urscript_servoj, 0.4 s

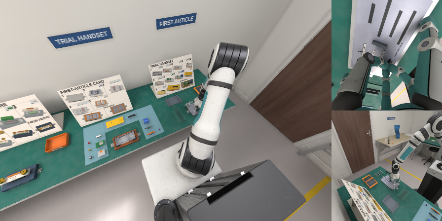R joints 43 37 113 1 32 167, 407 -322 22, -2 3 -100, -85 52 3, 0, tips 0 -6 133, 101 -33 138, 6 6 133, -6 5 134, -102 -33 138. Torso joints 681. Base. Camera 8 155 817, 52 -24 -82, -41 -91 0
servoj([0.7559, 0.6514, 1.9653, 0.0237, 0.5595, 2.9124])
rq_move(255)
set_thumb([0.000, -0.006, 0.133])
set_index([0.101, -0.033, 0.138])
set_middle([0.006, 0.006, 0.133])
set_ring([-0.006, 0.005, 0.134])
set_little([-0.102, -0.033, 0.138])
set_torso([0.681])
set_base([0.000, 0.000, 0.0000])

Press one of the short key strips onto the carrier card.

servoj([0.7402, 0.6466, 1.9856, -0.0404, 0.5252, 2.8220])
set_thumb([0.000, -0.003, 0.131])
set_middle([0.003, 0.004, 0.131])
set_ring([-0.003, 0.002, 0.132])
set_little([-0.101, -0.032, 0.138])
